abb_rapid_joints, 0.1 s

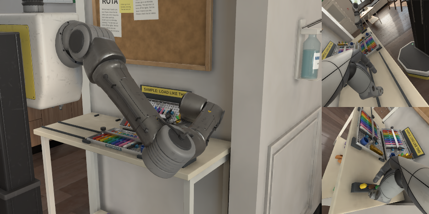R joints -13 50 1 117 -112 60 126, 417 -334 50, 22 -13 -97, 50 87 0, 12, tips 15 31 134, 16 70 135, 7 47 80, -11 43 71. L joints 48 97 -90 104 -37 46 72, 408 409 117, 0 0 -100, -2 100 0, 26, tips 14 -21 134, 16 -80 136, 7 -47 81, -11 -43 71. Torso joints 823. Camera -645 -1021 545, 77 59 -25, 60 -80 -1
T_ROB_R: MoveAbsJ [-13.2,50.5,1.4,116.8,-111.8,60.3,126.4], vmax, fine, tool0;
T_ROB_R: g_MoveTo 11.8;
T_ROB_R: Set_thumb [15.3,30.6,134.1];
T_ROB_R: Set_index [16.4,70.3,135.2];
T_ROB_R: Set_middle [6.6,47.0,80.1];
T_ROB_R: Set_ring [-10.5,43.4,71.3];
T_ROB_L: MoveAbsJ [48.5,96.6,-89.6,104.3,-37.4,45.7,71.6], vmax, fine, tool0;
T_ROB_L: g_MoveTo 26.2;
T_ROB_L: Set_thumb [13.7,-21.1,134.3];
T_ROB_L: Set_index [16.4,-79.9,135.6];
T_ROB_L: Set_middle [6.9,-47.1,80.5];
T_ROB_L: Set_ring [-10.6,-43.5,71.5];
Set_torso [822.9];

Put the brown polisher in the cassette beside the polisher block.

T_ROB_R: MoveAbsJ [-13.5,49.8,0.7,115.7,-112.2,59.4,125.2], vmax, fine, tool0;
T_ROB_R: g_MoveTo 12.3;
T_ROB_R: Set_thumb [15.0,30.6,134.1];
T_ROB_R: Set_index [16.0,71.0,135.3];
T_ROB_R: Set_middle [6.5,47.6,80.1];
T_ROB_R: Set_ring [-10.6,43.7,71.6];
T_ROB_L: g_MoveTo 25.9;
T_ROB_L: Set_thumb [14.0,-20.9,134.3];
T_ROB_L: Set_index [15.5,-79.6,135.3];
T_ROB_L: Set_middle [6.9,-47.0,80.5];
T_ROB_L: Set_ring [-10.5,-43.6,71.5];
